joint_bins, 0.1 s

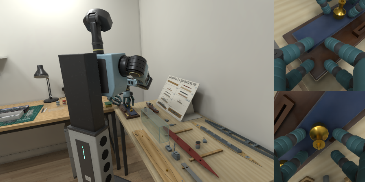R joints 57 -10 -78 58 51 -93 65, 445 74 44, 0 -12 -99, 100 0 0, 35, tips 19 -26 131, 19 26 131, -19 25 131, -19 -26 131. L joints 15 42 -24 79 102 -69 3, 471 200 45, 12 -81 -57, -99 -15 0, 13, tips 19 15 131, 19 -15 131, -19 -15 131, -19 15 131. Torso joints 730. Base. Camera -670 -658 537, 83 48 -27, 49 -87 -6

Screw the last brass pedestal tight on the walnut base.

132 131 121 133 131 135 88 81 128 128 128 128 128 128 128 128 128 128 128 128 128 128 128 128 128 128 128 31 128 128 128 128 128 128 128 128 128 128 128 128 128 128 128 128
